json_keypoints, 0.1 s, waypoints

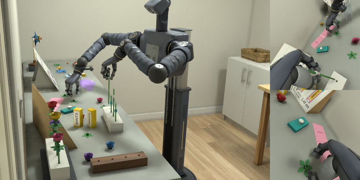R 464 -393 58, 0 0 -100, 94 33 0, 41, tips 15 19 125, 24 74 126, 6 74 125, -10 40 66, -21 39 59. L 405 -27 246, 0 0 -100, -64 77 0, 7, tips 15 -35 125, 24 -56 125, 6 -59 125, -10 -41 64, -21 -39 58. Base. Camera 1362 1549 732, -56 -77 -29, -81 58 2
{"right": {"points": [463.4, -392.3, 177.5, 435.2, -402.6, 57.5, 492.3, -382.6, 57.6], "thumb": [15.0, 18.7, 124.7], "index": [24.0, 74.1, 125.9], "middle": [6.0, 74.3, 125.2], "ring": [-9.8, 40.0, 65.6], "little": [-21.3, 39.0, 59.2]}, "left": {"points": [405.0, -26.3, 365.8, 396.7, -16.1, 245.7, 413.9, -36.9, 245.8], "thumb": [15.1, -35.1, 124.5], "index": [23.6, -55.6, 125.4], "middle": [6.2, -58.7, 125.3], "ring": [-9.8, -41.0, 63.7], "little": [-21.3, -39.3, 57.6]}, "base": [0.0, 0.0, 0.000]}

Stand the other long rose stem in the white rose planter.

{"right": {"points": [463.4, -392.2, 177.7, 435.9, -401.9, 57.4, 492.6, -381.9, 57.9], "thumb": [15.1, 18.7, 124.7], "middle": [5.9, 73.5, 125.9], "ring": [-9.8, 40.0, 65.7], "little": [-21.5, 39.0, 58.5]}, "left": {"points": [404.2, -25.7, 361.7, 398.1, -18.3, 241.6, 410.9, -33.7, 241.7], "thumb": [15.2, -38.3, 123.9], "index": [23.2, -54.2, 124.9], "middle": [6.1, -56.9, 125.1], "ring": [-9.9, -40.9, 64.0], "little": [-21.1, -39.3, 57.5]}}
